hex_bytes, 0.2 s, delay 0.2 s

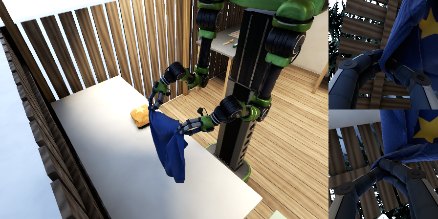R -101 691 801, -39 55 -74, 76 -26 -59, 0, tips 0 -5 145, 12 3 148, -12 6 147. L 41 661 599, -97 14 -22, 10 98 19, 0, tips 0 6 146, 12 -6 148, -12 -5 147. Base. Camera 1134, -4 66 75, 100 5 0

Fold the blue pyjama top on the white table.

8267F58167FF7D2990FFF8008008008008008008008008008157A481B82C7D7808FFF800800800800800800800800800800800800
